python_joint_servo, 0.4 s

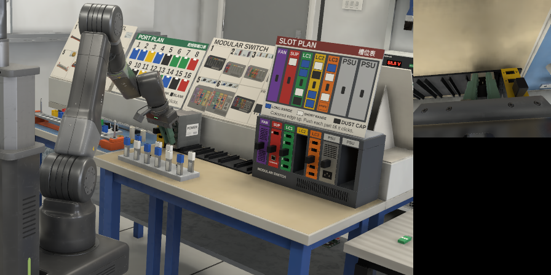R joints -18 34 86 -20 39 43, 650 76 43, 42 -9 -90, 21 98 0, 14. Torso joints 286. Base. Camera -1108 -1046 574, 85 47 -24, 50 -86 7
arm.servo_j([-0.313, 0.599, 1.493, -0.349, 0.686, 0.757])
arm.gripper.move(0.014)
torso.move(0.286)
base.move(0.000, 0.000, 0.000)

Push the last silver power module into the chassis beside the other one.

arm.servo_j([-0.260, 0.504, 1.545, -0.321, 0.704, 0.678])
arm.gripper.move(0.000)
